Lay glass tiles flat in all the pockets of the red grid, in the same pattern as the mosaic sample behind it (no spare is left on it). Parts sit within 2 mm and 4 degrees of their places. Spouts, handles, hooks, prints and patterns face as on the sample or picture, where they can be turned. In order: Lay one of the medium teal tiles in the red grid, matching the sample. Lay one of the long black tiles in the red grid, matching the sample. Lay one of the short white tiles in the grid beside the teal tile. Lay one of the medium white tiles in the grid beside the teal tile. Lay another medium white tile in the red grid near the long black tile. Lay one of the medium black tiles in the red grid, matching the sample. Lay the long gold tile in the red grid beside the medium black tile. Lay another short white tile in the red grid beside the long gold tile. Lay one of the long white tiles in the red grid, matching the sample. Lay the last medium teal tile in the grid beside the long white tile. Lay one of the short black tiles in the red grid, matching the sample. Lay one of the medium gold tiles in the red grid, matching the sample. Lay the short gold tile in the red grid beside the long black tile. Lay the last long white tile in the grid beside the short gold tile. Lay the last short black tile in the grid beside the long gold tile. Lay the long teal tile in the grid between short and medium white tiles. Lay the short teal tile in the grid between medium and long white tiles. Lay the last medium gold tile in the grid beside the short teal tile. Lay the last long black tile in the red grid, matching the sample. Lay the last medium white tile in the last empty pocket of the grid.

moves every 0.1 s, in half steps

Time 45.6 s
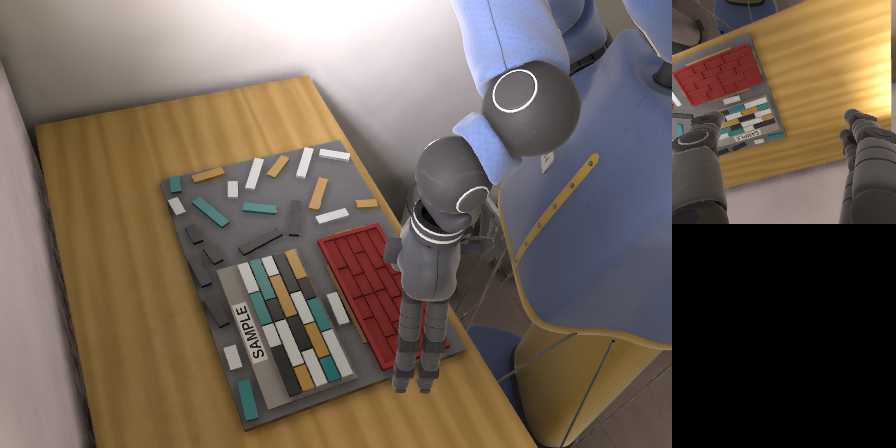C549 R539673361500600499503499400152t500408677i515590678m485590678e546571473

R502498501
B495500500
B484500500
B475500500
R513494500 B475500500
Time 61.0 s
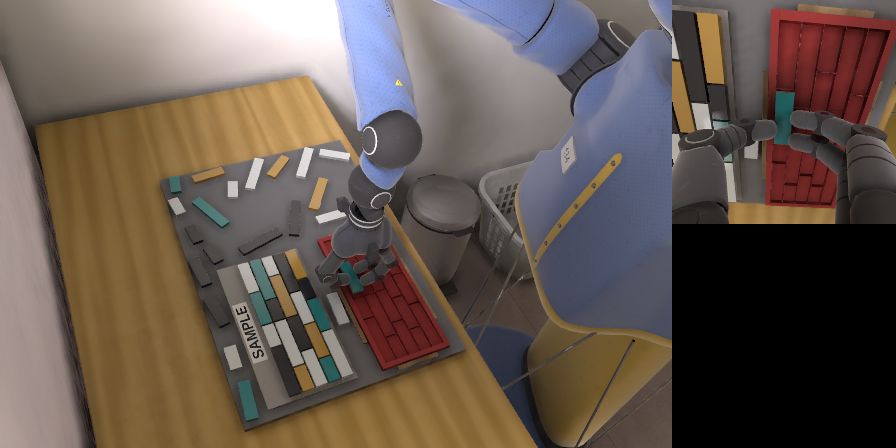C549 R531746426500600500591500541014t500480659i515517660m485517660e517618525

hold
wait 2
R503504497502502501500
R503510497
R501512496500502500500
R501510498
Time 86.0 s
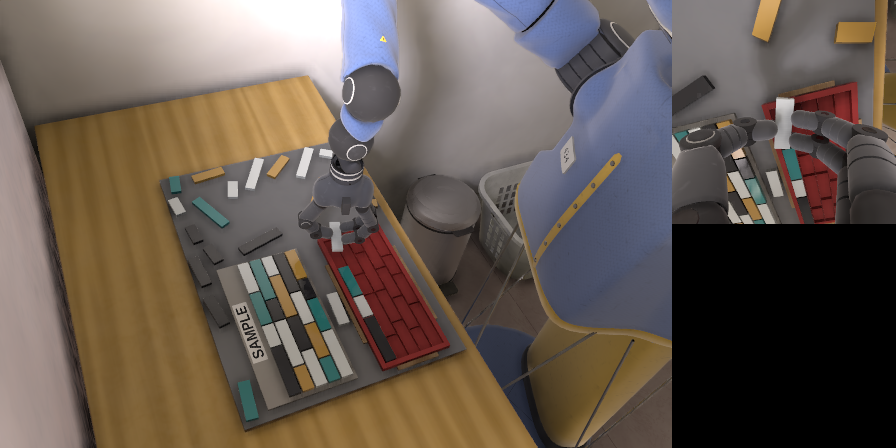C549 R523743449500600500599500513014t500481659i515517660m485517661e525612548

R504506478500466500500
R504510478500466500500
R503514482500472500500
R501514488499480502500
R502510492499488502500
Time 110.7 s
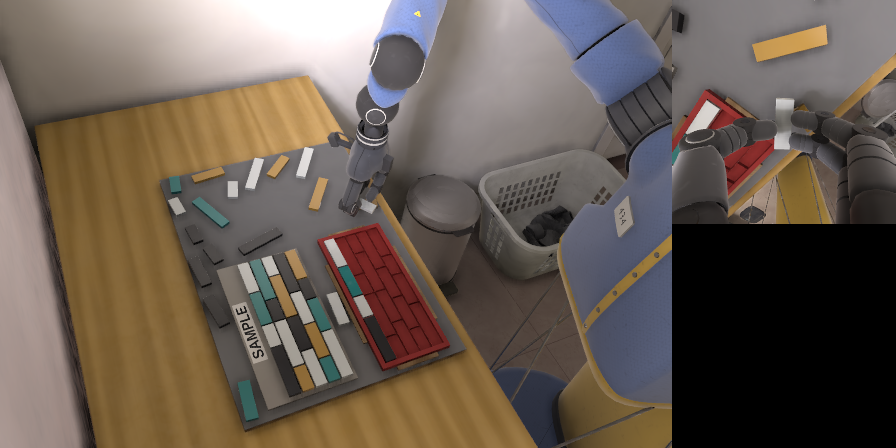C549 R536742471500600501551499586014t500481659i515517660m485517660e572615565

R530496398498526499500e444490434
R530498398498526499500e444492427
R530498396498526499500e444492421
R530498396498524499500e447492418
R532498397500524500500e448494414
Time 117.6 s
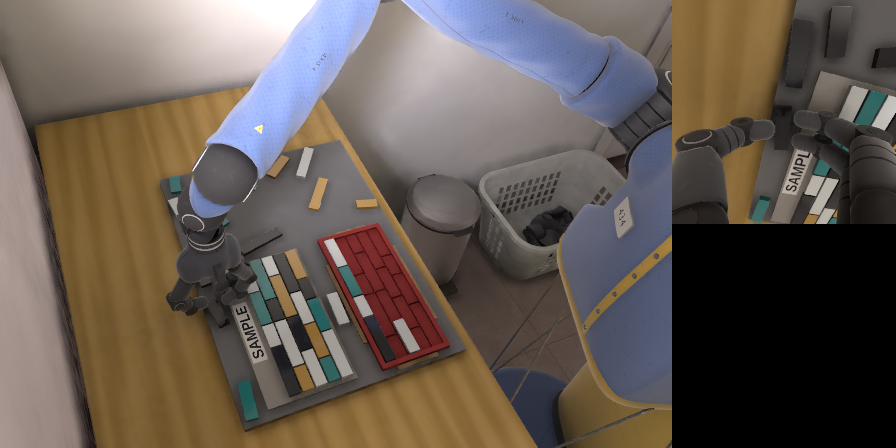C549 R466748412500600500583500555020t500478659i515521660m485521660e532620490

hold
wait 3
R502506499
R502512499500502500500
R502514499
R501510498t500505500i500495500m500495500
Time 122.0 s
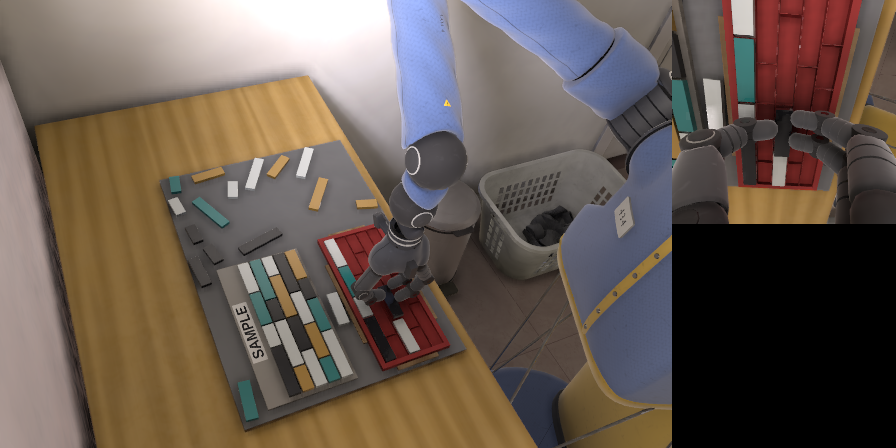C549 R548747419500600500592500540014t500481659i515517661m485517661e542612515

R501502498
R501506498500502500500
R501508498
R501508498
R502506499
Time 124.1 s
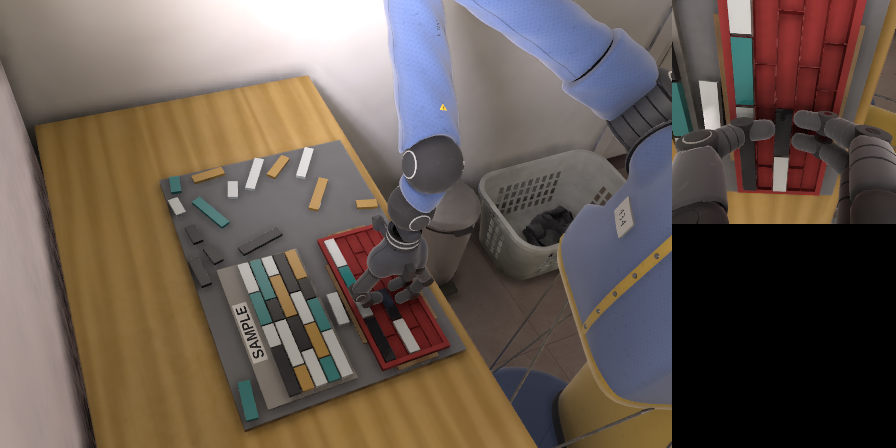C549 R547749419500600500592500539022t500477659i515521661m485522661e541613515

R493468517500506500500
R483470537500510500500i500500499m500500499e525486549
R473478557500514500500e531492565
R465488571500520500500
R459494582502524501500
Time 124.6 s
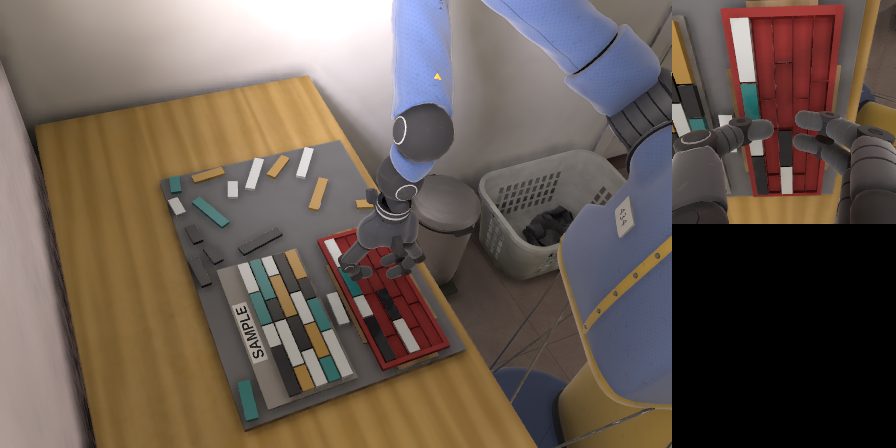C549 R541743431500600500596500529024t500476659i515522660m485522660e548611529

R456496587502524501500
R455498589502524501500e541516583
R457498590502524501500e544514579
R457496590502524501500e545516576
R458498588501524502500e542520571
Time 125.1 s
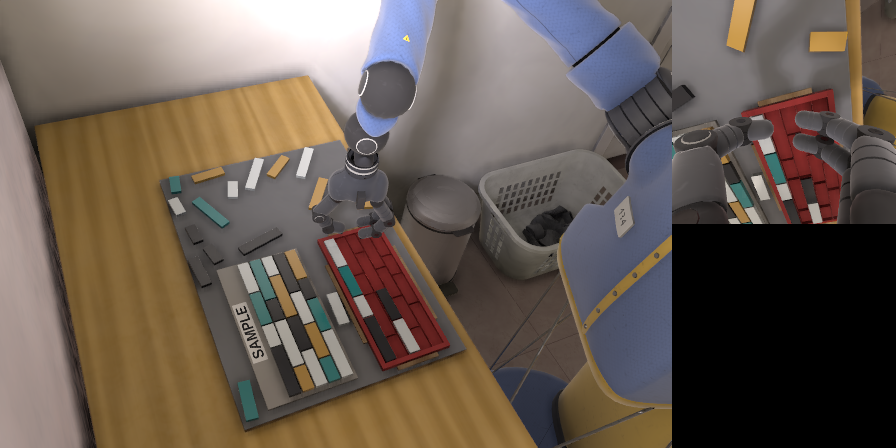C549 R529743456501600500600499506024t500476659i515522660m485522660e560615551

R456502587501524502500e540522564
R456506585502524501500e536524556
R460510580502522501500e533524551
R465510569502520501500e526524541
R473512557502516501500e520520531
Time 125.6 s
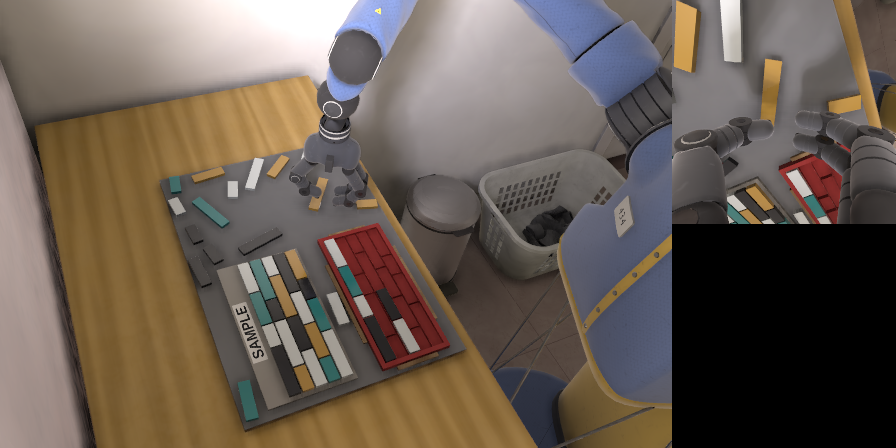C549 R517745479501600499599499484024t500476659i515522660m485522660e570621566

R482512539501510502500
R492508521501506502500
R498504508502504501500
hold
hold
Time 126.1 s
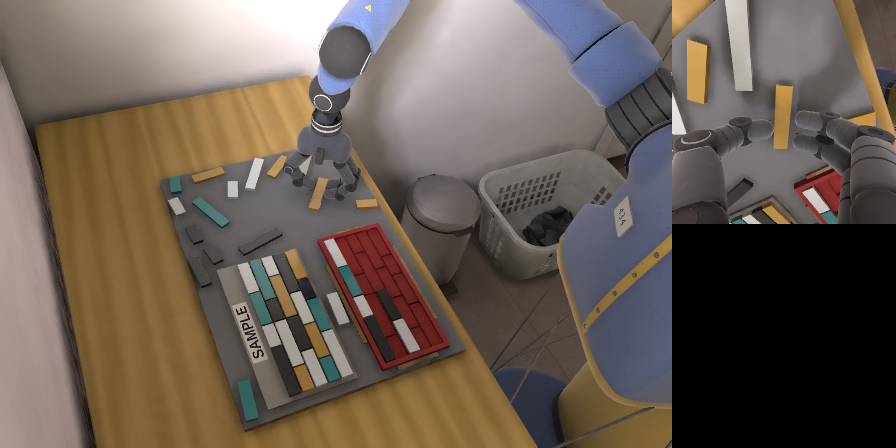C549 R514748485500600500598500479024t500476659i515522660m485522660e571623569

hold
hold
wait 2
R500504500
R499512502
R499514502
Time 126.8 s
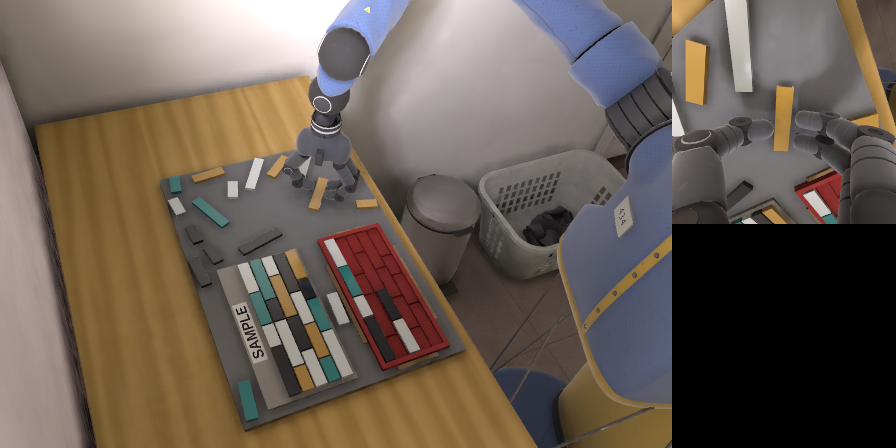C549 R514749486500600500598500479024t500476659i515522660m485522660e571624569

R500512500t500505499i500496500m500496500
R502506499i500495500m500495500
R503502497t500505499
Rt500503500i500495500m500495500
Rt500503500i500495500m500495500
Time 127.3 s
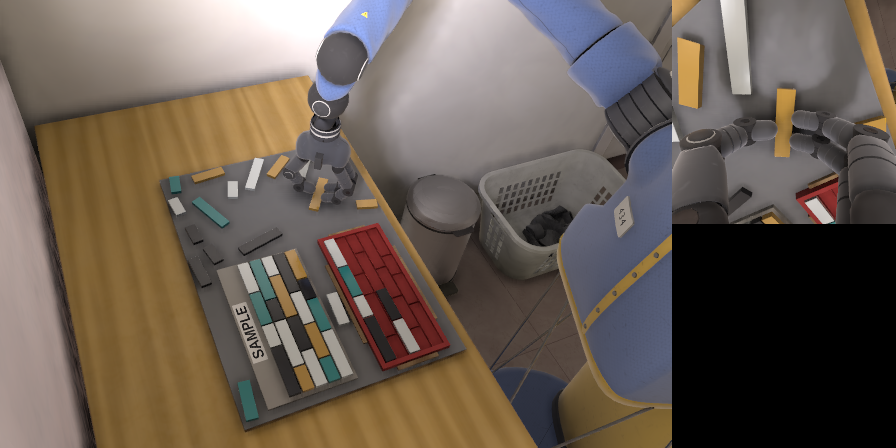C549 R514752486500600500598500479015t500481658i515518660m485518660e570625569

Rt500499500i500499500m500499500
Rt500501498i500499499m500499499
R502498499t500503497i500498498m500498498
R502490499
R503480497500498500500t500505498i500496499m500497499
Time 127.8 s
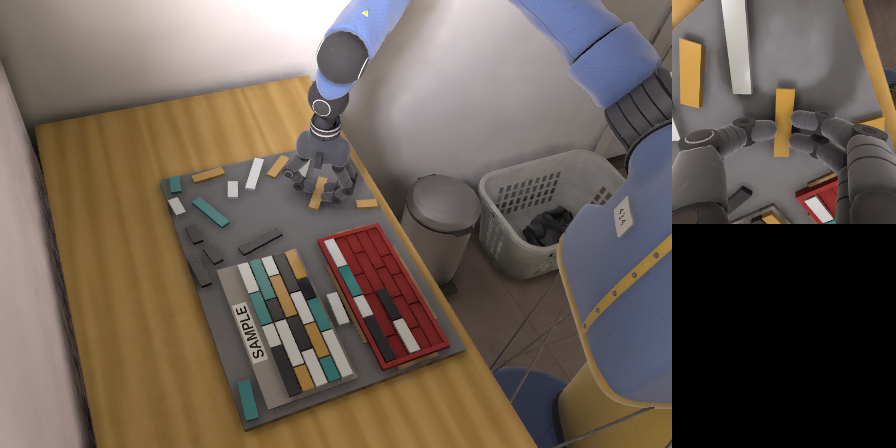C549 R514751486500600500598500479014t500480658i515517660m485517660e571625569

R509470484500494500500
R517464470500490500500e498478487
R530466446500482500500i500496498m500496498e489472474
R540472426500474500500
R549482410500468500500
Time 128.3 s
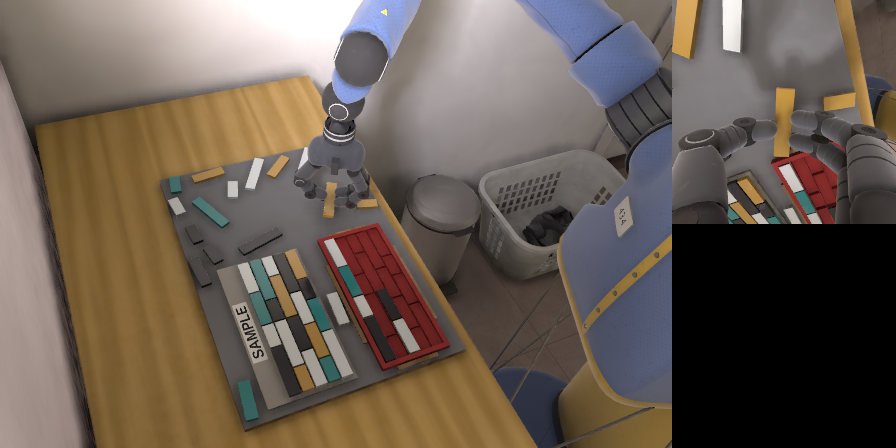C549 R521743473500600500600500496014t500480659i515517660m485517660e568619564

R551490402500466500500e460480445
R554498401500466500500e456482435
R554502401500466500500e455488433
R553506405499466498500e455494433
R549510412499468498500e455500433
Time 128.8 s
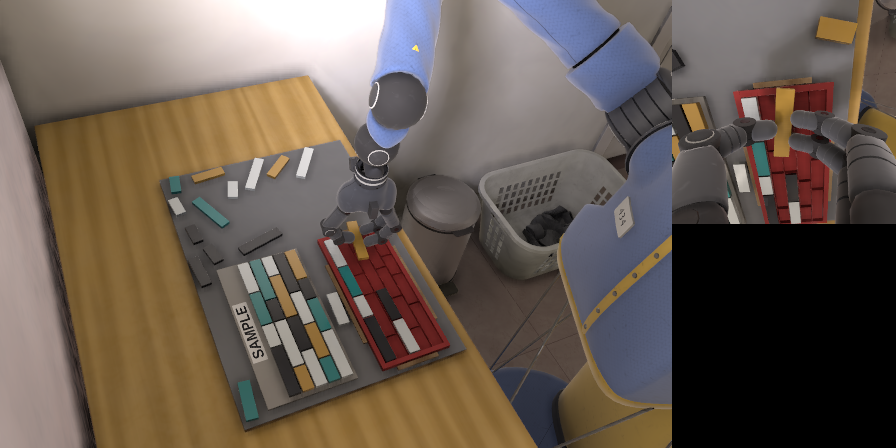C549 R535744447500600501596500527014t500480659i515517660m485517660e556613544

R540514426498474499500e462504443
R531514444498480499500e472508459
R518510466498488499500e482508476
R511506482498494499500
hold
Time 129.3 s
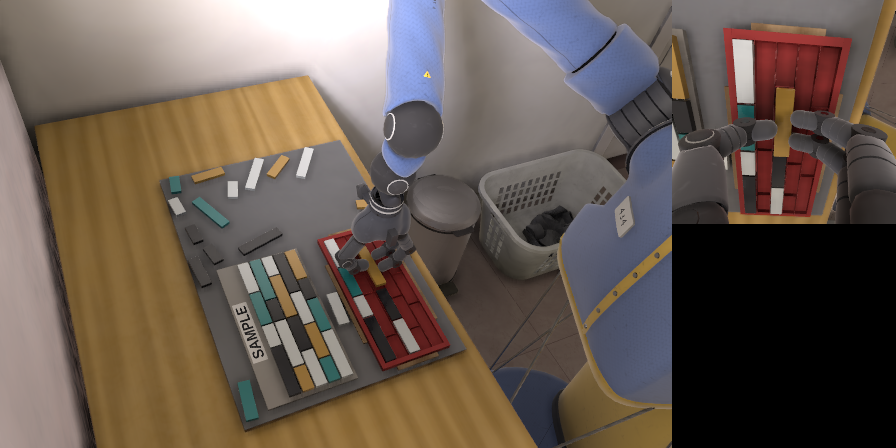C549 R541747436500600500592500540014t500480659i515517660m485517660e549613532

R503498497
hold
hold
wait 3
R501502498
R501506496
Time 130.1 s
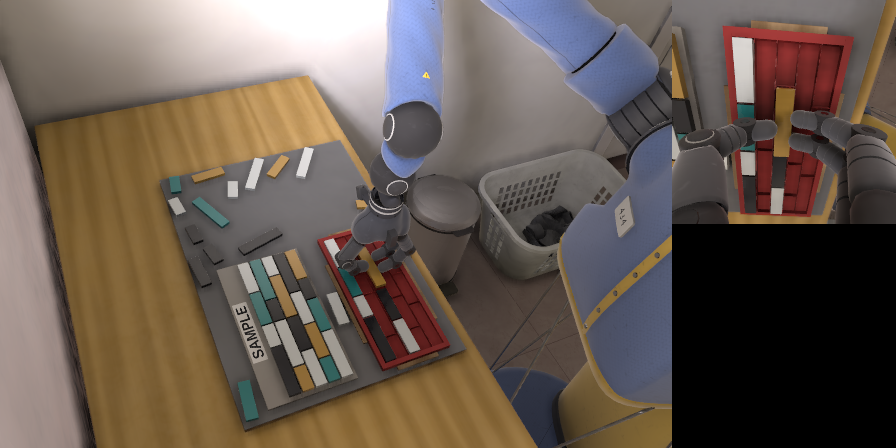C549 R540748436500600500592500540014t500480659i515517660m485517660e548614532

R501508496500502500500
R501508496
R502504499
R502502499
hold
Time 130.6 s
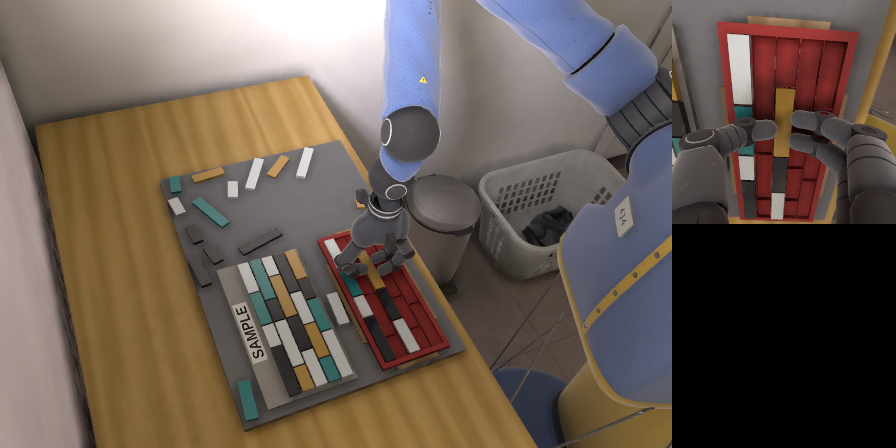C549 R541750435500600500592500539014t500480659i515517660m485517660e547615532

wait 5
Rt500502499i500498499m500498500
Rt500500499i500499500m500499500
Rt500498500i500502500m500502500
Rt500498500m500503500
Ri500503500
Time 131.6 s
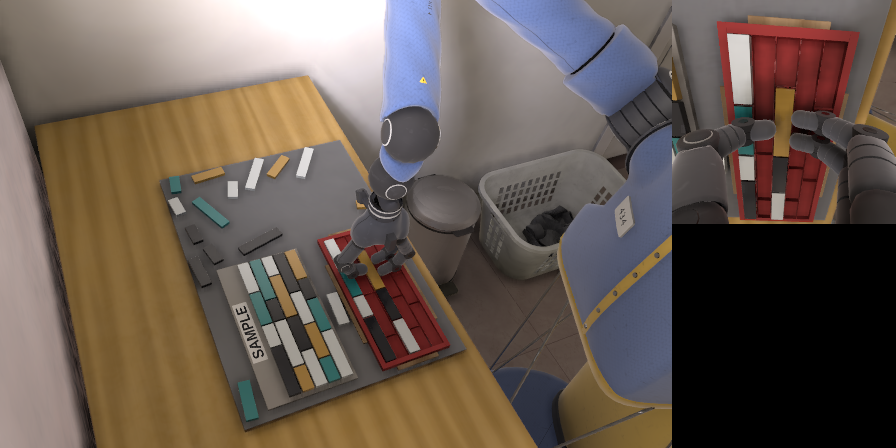C549 R541750435500600500592500539017t500479659i515518660m485519660e547615532

hold
R502494499t500497500i500504500m500504500
R502484499
R494474500t500498500
R480468505502498501500
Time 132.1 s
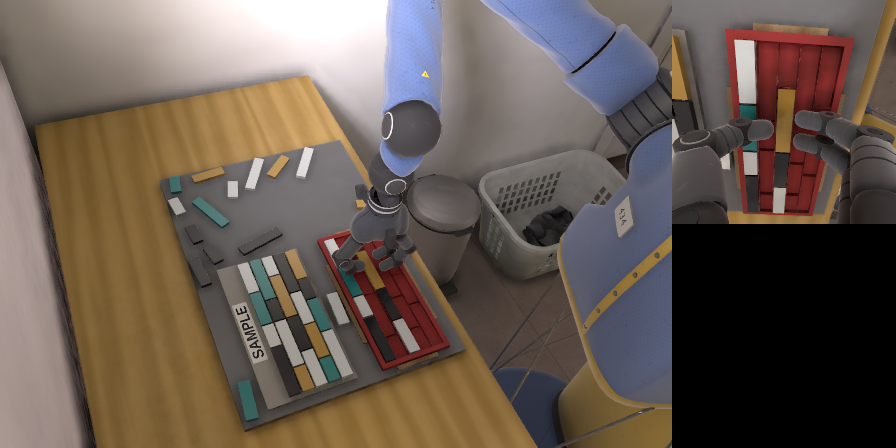C549 R539746436500600500592500540024t500476659i515522660m485523660e549614533

R459470513
R436478521500498500500e515496521
R417486528500496500500e511502520
R404492530e504508514
R397498532499496502500e501510511
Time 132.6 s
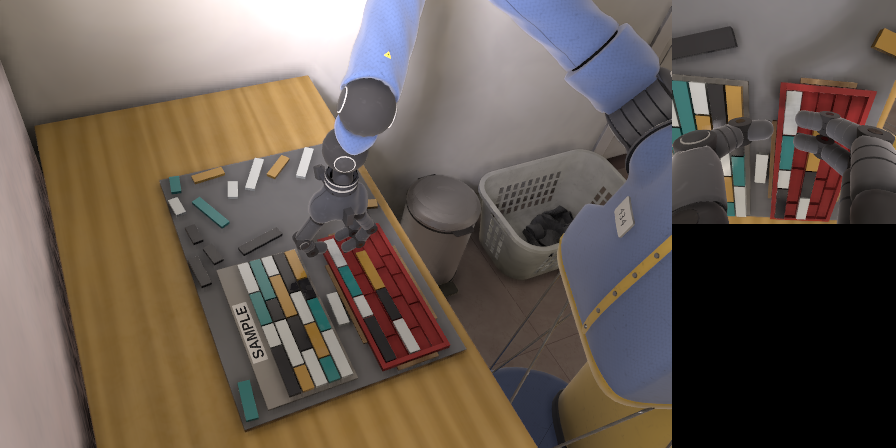C549 R518743443501600500591499542024t500476659i515522660m485523660e551613536

R396498534499494502500
R398496535
R396496534501496502500
R396498534501496502500e486508483
R399498533501496502500e485506479
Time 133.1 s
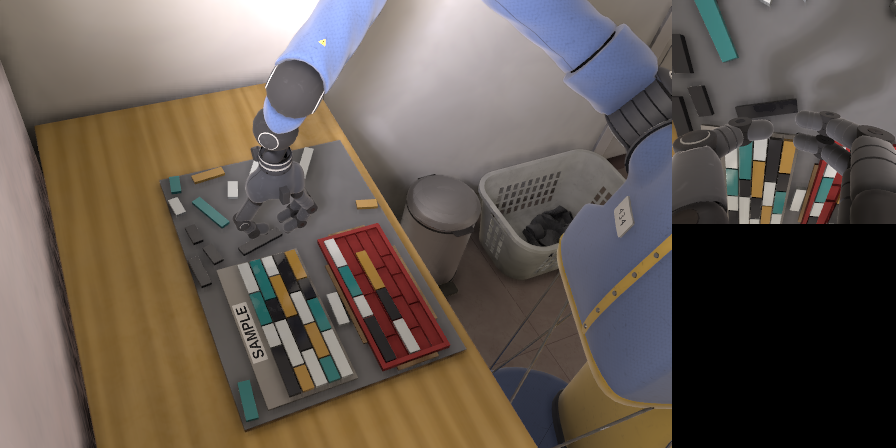C549 R489742453501600500589499546024t500476659i515522660m485523660e549615535

R397496532501496502500e483510474
R399498533501494502500e479514471
R397500532e475516466
R397502532501496502500e471524462
R399504533501496504500e467548472
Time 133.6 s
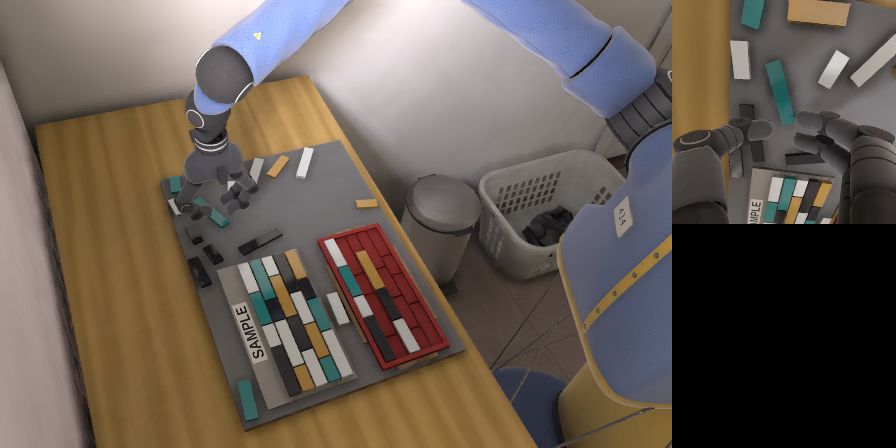C549 R460743463501600500586499550024t500476659i515522660m485523660e544618526

R406510531501496502500e467552470
R419512527501496502500
R434512518
R457512512501498502500
R475508507
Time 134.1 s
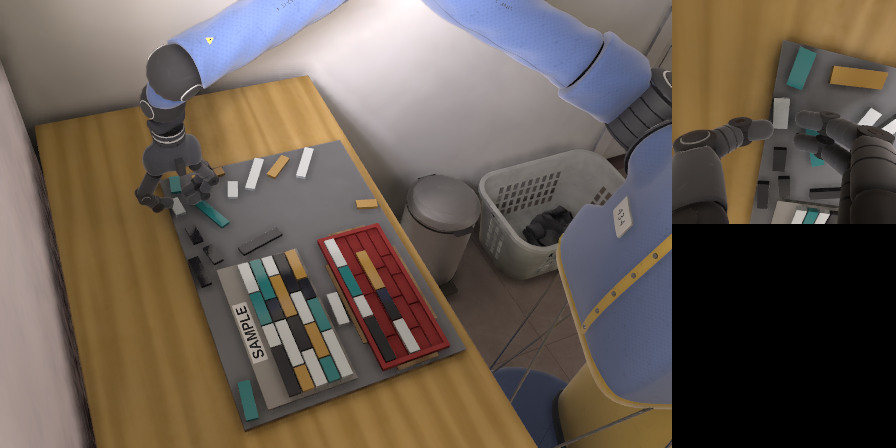C549 R442747470501600500585499553024t500476659i515522660m485523660e537627518

R491504502
hold
hold
hold
hold
R501496498
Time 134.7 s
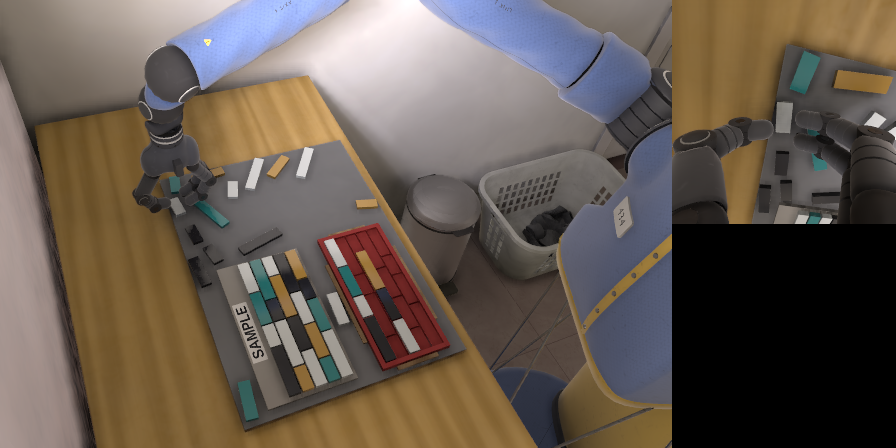C549 R441748470500600500585500553024t500476659i515522660m485523660e536628517

hold
hold
hold
R502506499
R502514501
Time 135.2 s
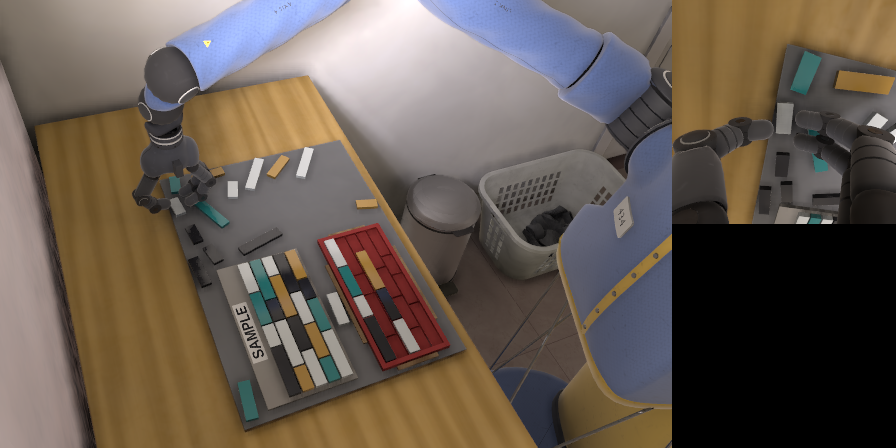C549 R441749470500600500585500553024t500476659i515522660m485523660e536628517

R502516501
R502510501t500506500i500495500m500495500
R502504499
R502500499i500495500m500495500
Rt500503500i500495500m500495500
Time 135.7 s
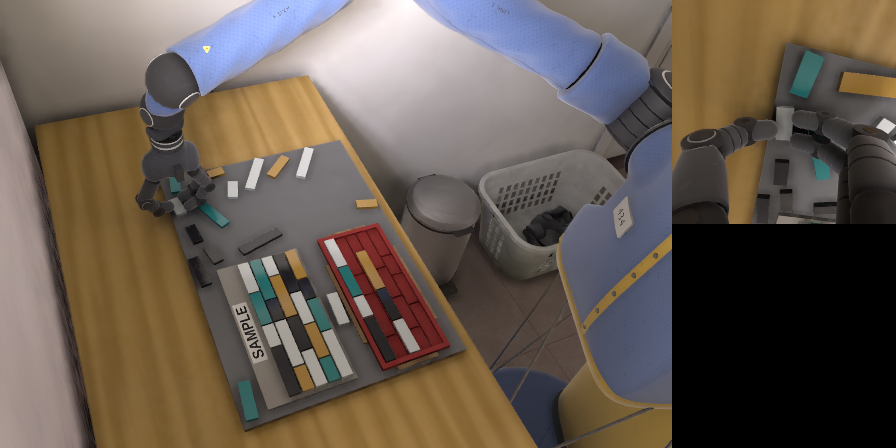C549 R441752470500600500585500553014t500481659i515518661m485518660e535630517

Rt500498500i500499500m500495500
Rt500499499i500499499m500499499
Rt500502497i500498498m500499498
Rt500504497i500497498m500499498
R503488497t500504498
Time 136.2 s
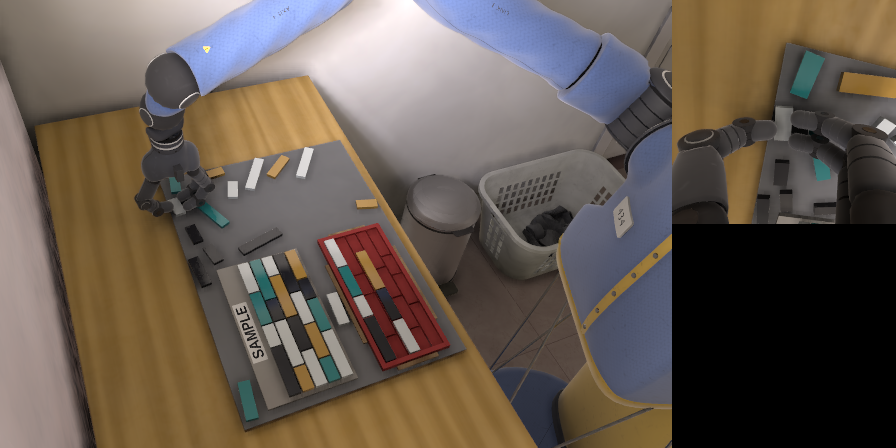C549 R441752470500600500585500553014t500480658i515517660m485517660e535630517

R505478497i500496499m500497499
R516470496
R531466492t500504498
R555468489500502500500t500505498i500496498
R575472484500504500500
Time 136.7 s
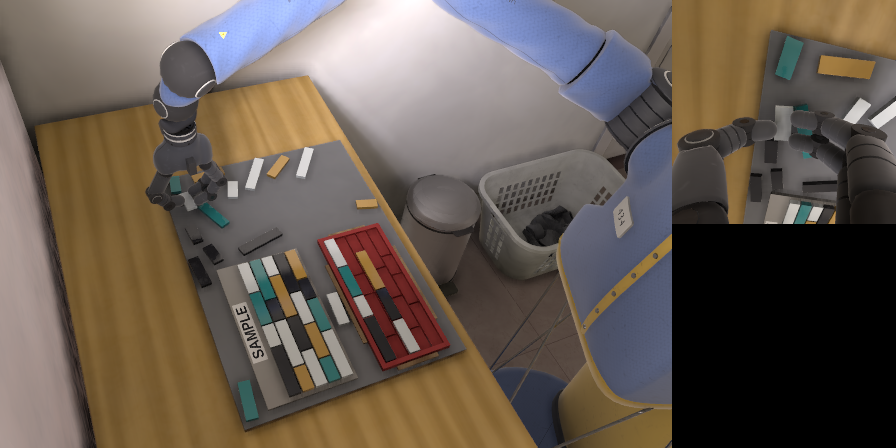C549 R449744469500600500586500552014t500480658i515517660m485517660e539625522

R589480482500504500500e528480548
R595488480501504498500e526486545
R598494479501504498500e524494545
R600498479501504498500e524496545
R600498479499504498500e524498540
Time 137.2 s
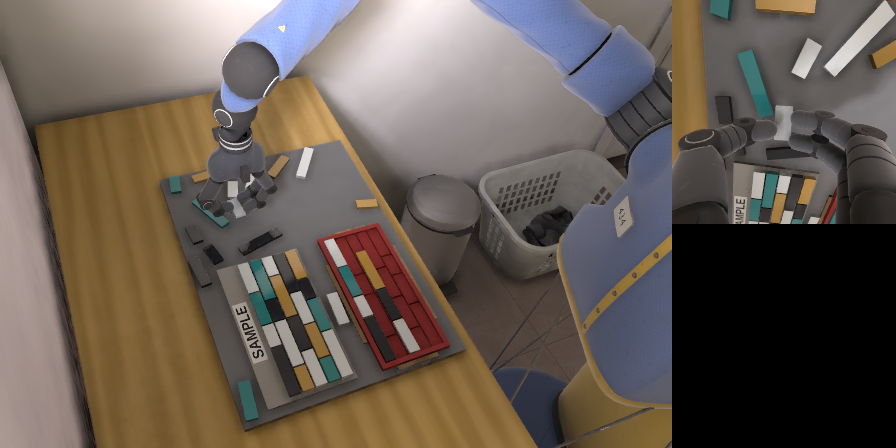C549 R475742464499600501588501548014t500480659i515517660m485517660e547620536

R602498480499504498500e522500538
R602500480501504498500e521500535
R600498479501504498500e518500530
R602498478499504498500e517502528
R600498479499504498500e516502525
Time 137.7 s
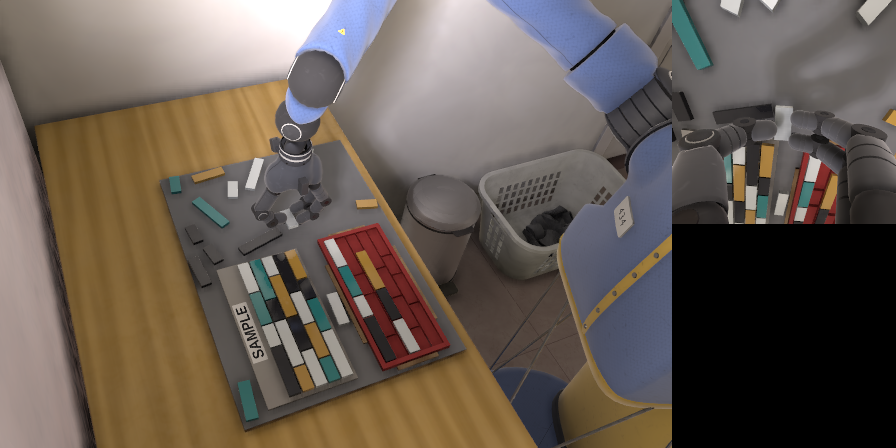C549 R502742458499600500589501545014t500480659i515517660m485517660e554619545

R600502479501504498500e511506520
R602506480501504498500e510506517
R597508480499504498500e508506515
R589510482499504498500e505508512
R573514484e499512504
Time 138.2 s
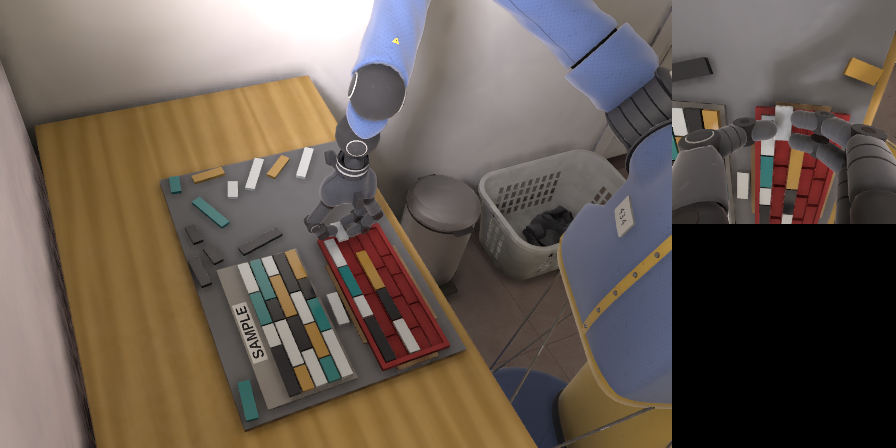C549 R527745454499600500591501542014t500480659i515517660m485517660e557618550

R556516487501502498500e496512501
R534512491
R520506495
R509502496
hold
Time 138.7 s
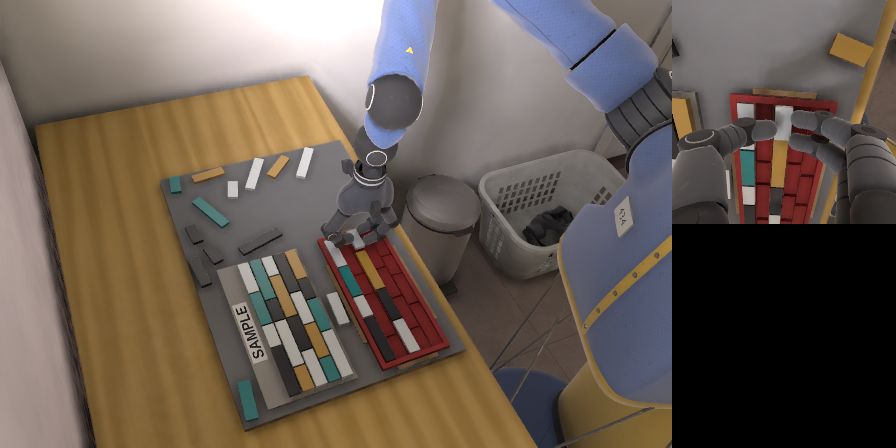C549 R534748452499600500591501541014t500480659i515517660m485517660e556620549

hold
hold
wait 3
R501500496500504500500
R501504496500506500500
R501506496
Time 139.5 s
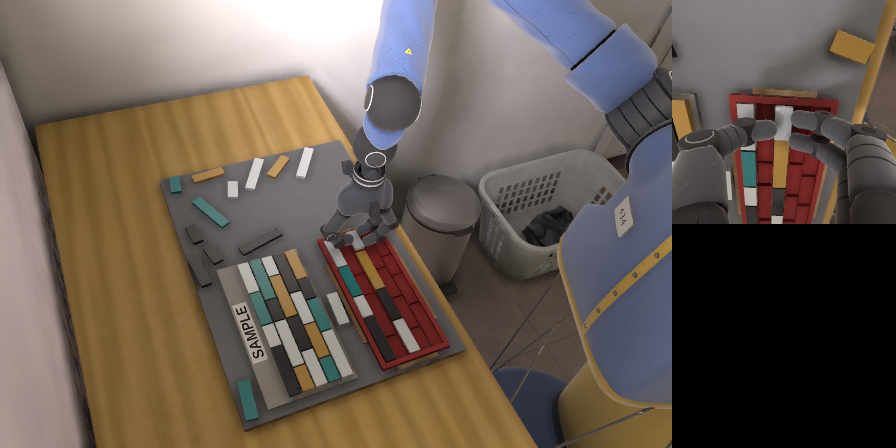C549 R533748452500600500592500539014t500480659i515517660m485517660e555621549

R501506496
Rt500504498i500495497
R502502499
hold
hold
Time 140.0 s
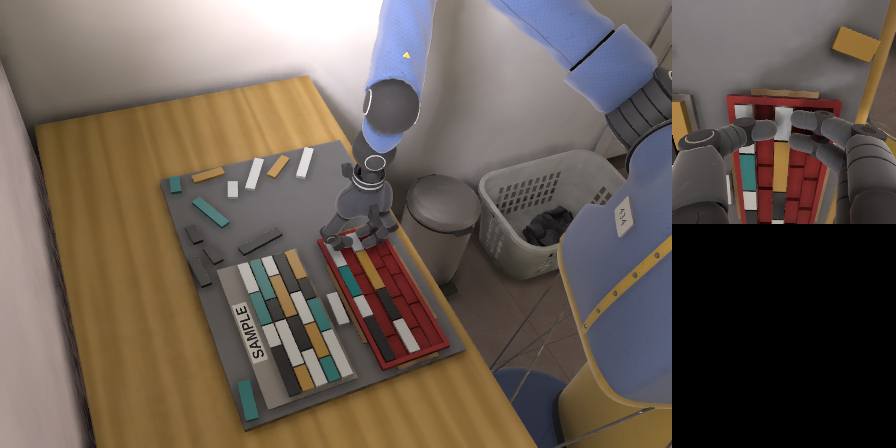C549 R533750452499600500592500539014t500480659i515517660m485517660e555622549

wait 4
Rt500502499i500497499m500499500
Rt500500499i500499500m500499500
Rt500498500i500502500m500502500
hold
Ri500503500m500503500
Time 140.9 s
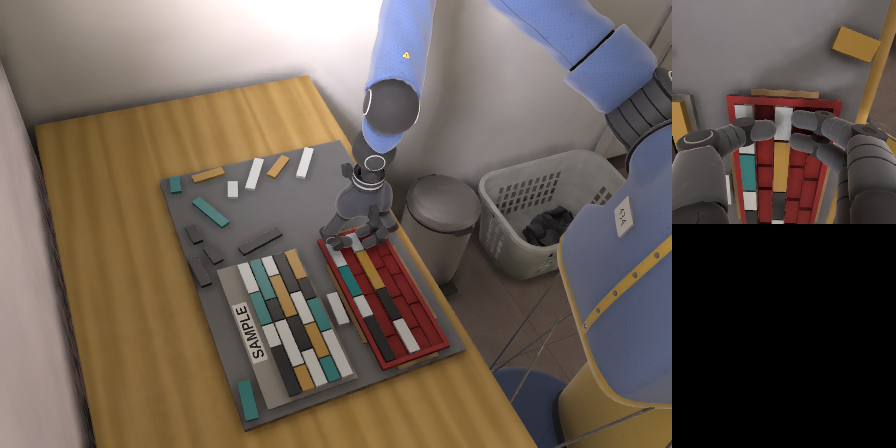C549 R533750452499600500592500539017t500479659i515518660m485518660e555622549

hold
R502492499t500497500i500504500m500504500
R502484499
R499476504500502500500t500498500
R491468516500506500500
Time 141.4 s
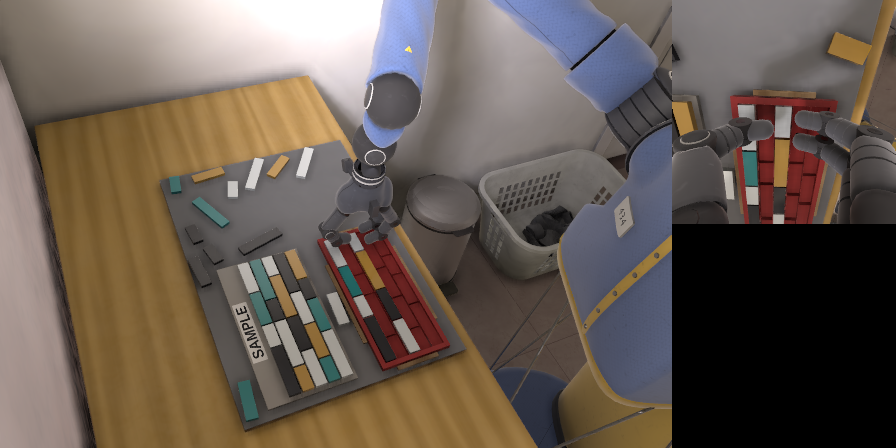C549 R533746453500600500593500537024t500476659i515522660m485522660e556620549

R484468535500512500500
R474478553500516500500e536498542
R465488569500522500500
R461492578500524500500
R457496583502526501500
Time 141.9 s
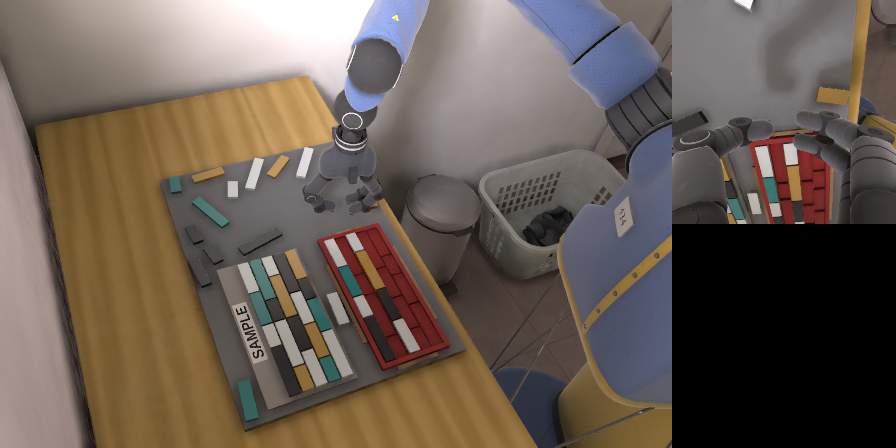C549 R524742470500600499598500520024t500476659i515522660m485522660e566621562

R456498585502526501500e537516546
R456500585502526501500e537516544
R457500583502526501500e534520541
R459504582502526501500e531522538
R461506578501524502500e526522533
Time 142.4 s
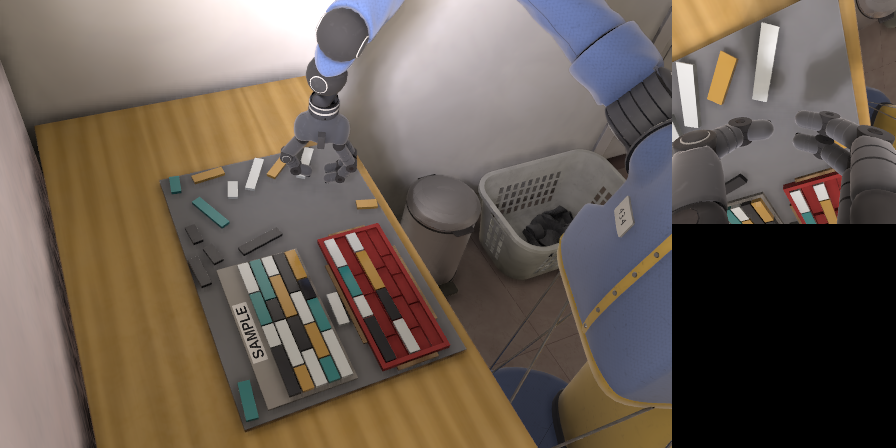C549 R513743492501600499600499497024t500476659i515522660m485522660e576625574

R466510567501522502500e520520525
R472514552502518501500
R482512534502512501500
R490508520
R498502508501502502500
